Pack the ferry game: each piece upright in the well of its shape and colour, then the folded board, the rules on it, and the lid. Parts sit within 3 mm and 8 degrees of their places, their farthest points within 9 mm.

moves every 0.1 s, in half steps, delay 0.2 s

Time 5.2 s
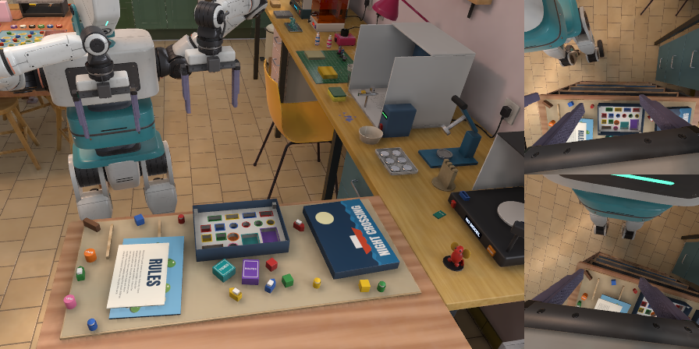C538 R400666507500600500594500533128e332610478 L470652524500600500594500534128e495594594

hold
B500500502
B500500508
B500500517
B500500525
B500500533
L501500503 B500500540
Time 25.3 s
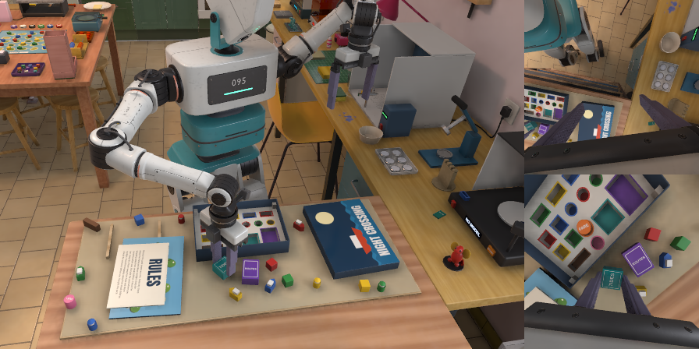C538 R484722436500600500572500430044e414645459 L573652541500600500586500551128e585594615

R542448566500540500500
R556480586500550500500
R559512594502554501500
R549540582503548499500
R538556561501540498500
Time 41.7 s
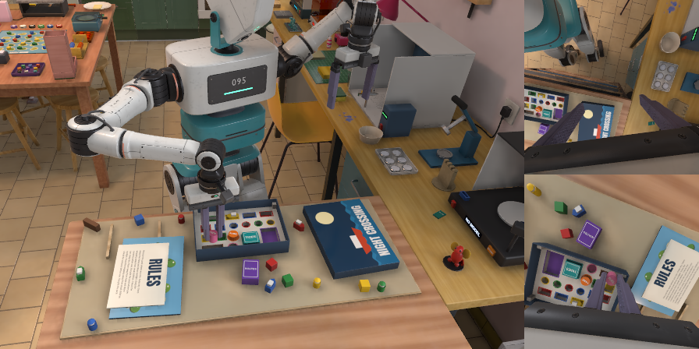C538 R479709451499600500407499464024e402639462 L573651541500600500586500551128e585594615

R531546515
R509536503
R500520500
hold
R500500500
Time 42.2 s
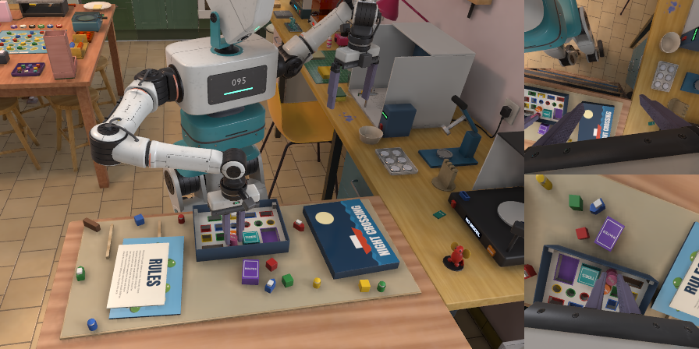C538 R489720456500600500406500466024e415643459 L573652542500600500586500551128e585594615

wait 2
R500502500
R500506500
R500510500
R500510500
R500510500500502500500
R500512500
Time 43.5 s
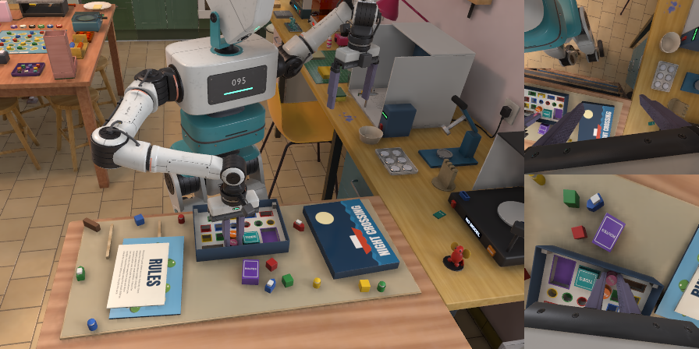C538 R489725456500600500406500466024e415645459 L573652541500600500586500551128e585594615

hold
R500500500500500500510
R500500500500500500505
hold
hold
hold
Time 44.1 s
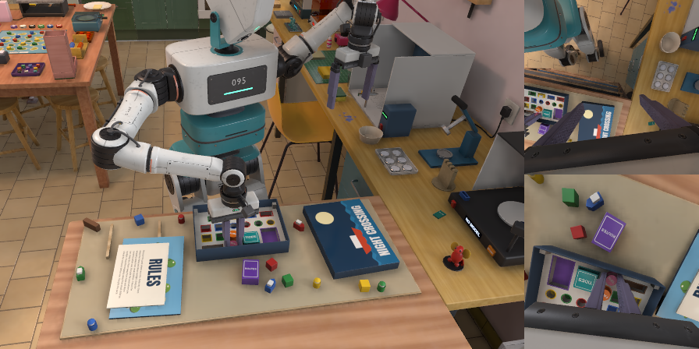C538 R489726456500600500406500466029e415646459 L573652541500600500586500551128e585594615

hold
hold
R500486500
R499466502
R480452514504502501500
R452448533511506504505
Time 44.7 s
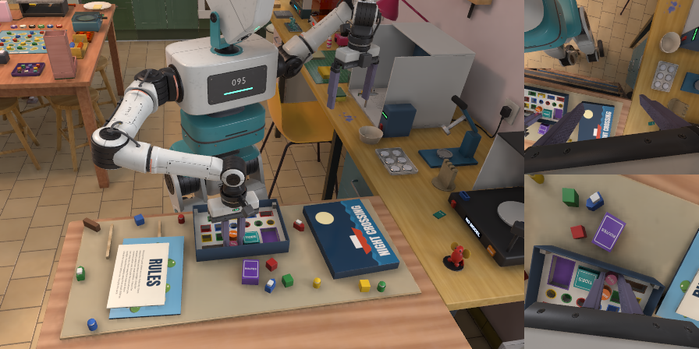C538 R489725456500600500406500466029e415645459 L573652541500600500586500551128e585594615

R424458551517510506500
R406472564523514506509
R397484571529516508500e411498527
R394494574531516509500e413502534
R402506571527514508500e415508539
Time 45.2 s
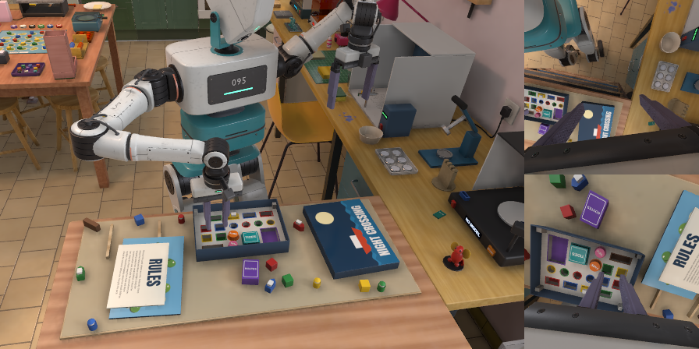C538 R474713467497599512404501473038e401642462 L573652542500600500586500551128e585594615

R411518563521512506500
R434524546516510504500
R461528526510506502500
R483522511506502502500
R494510504
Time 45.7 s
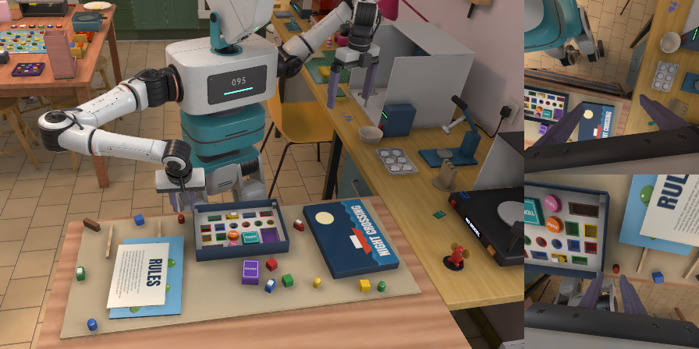C538 R450715484496594533401500486038e379644473 L573652542500600500586500551128e585594615

hold
hold
R500520500
R500538500
R500536500
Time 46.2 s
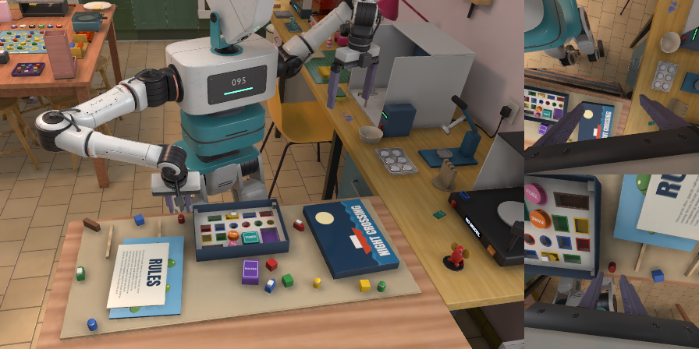C538 R448718486495593535401500487038e377645474 L573652542500600500586500551128e585594615

R500524500500500500477
R502516501
R502508501
R500502500
hold
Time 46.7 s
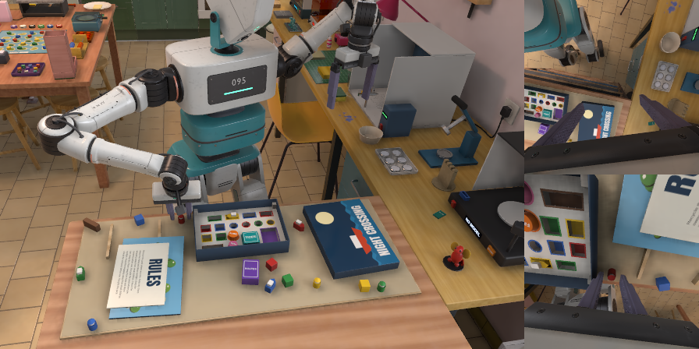C538 R448726486495593536401500487038e379647473 L573652542500600500586500551128e585594615

hold
R500500500
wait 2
R500482500
R502460501
R509438499
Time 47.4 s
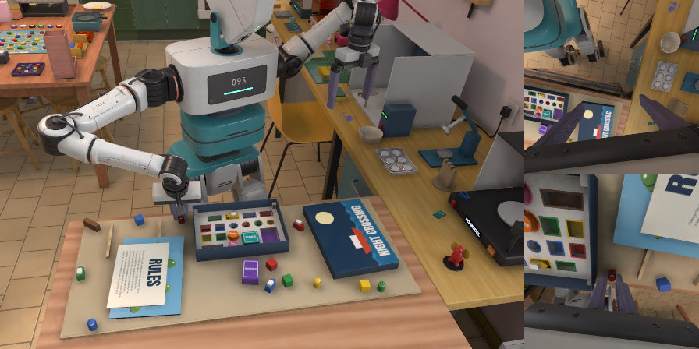C538 R448726486495593536401500487019e379647473 L573652541500600500586500551128e585594615

R524428498
R553438496502498501500
R582458492e580478455
R604482489500498500500
R615502489498496499500
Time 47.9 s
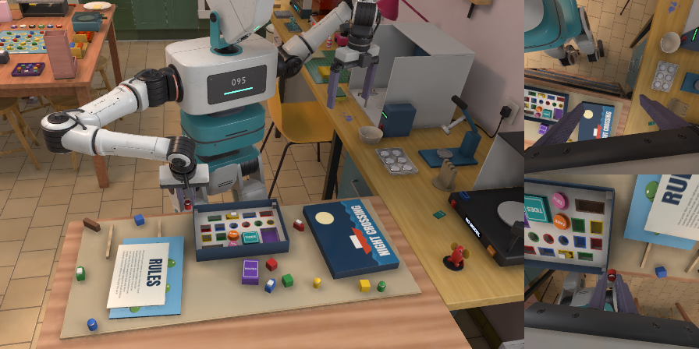C538 R456710485495593536401500486019e383643470 L573652542500600500586500551128e585594615

R616518491
R612530492501498498500
R599536491
R582540492499500497500
R556536493
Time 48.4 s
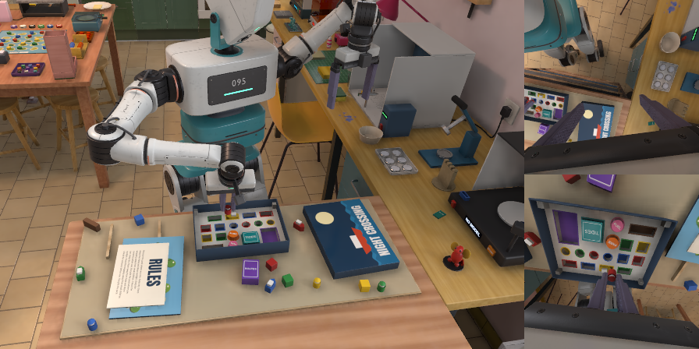C538 R484712482493593536401499483019e414643459 L573652542500600500586500551128e585594615

R534530495
R516516497
hold
hold
hold
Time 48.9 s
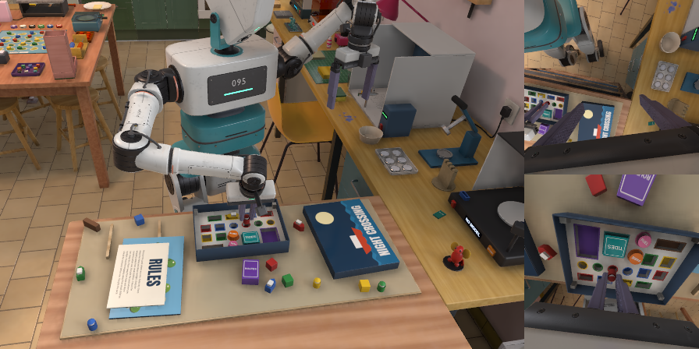C538 R498720481494593536401500483019e428647459 L573652541500600500586500551128e585594615

hold
R498504499
R498506499
R500510500
R500510500
R500512500
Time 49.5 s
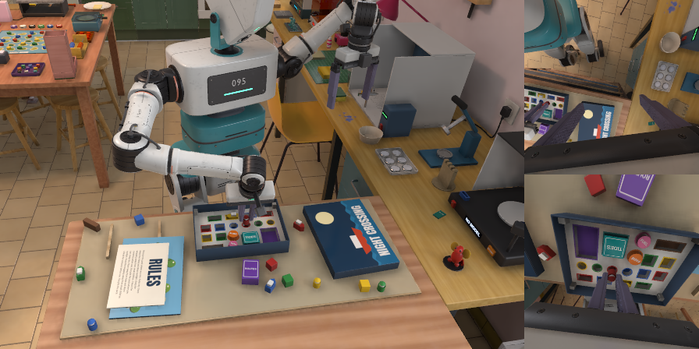C538 R498720481494593535401500483019e427647459 L573652542500600500586500551128e585594615

R500512500
R500510500
R500510500
R500510500
R500506500
